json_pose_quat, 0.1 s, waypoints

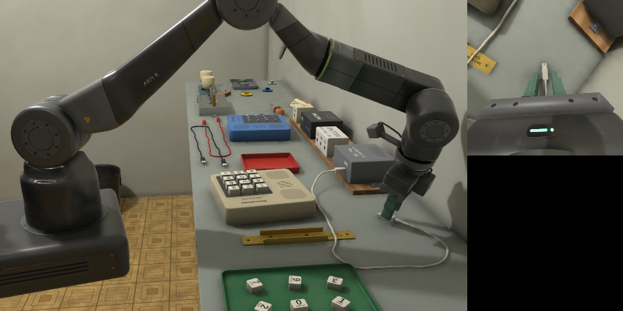R 680 -213 830, 4 39 -92, 85 47 23, 25. Base. Camera 109 -931 1242, 30 90 -33, 95 -32 0
{"arm": {"position": [0.680, -0.213, 0.830], "rotation": [0.079, -0.483, -0.853, -0.181], "gripper": 0.025}, "base": [0.000, 0.000, 0.000]}

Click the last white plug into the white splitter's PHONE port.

{"arm": {"position": [0.682, -0.212, 0.817], "rotation": [0.078, -0.483, -0.854, -0.179]}}
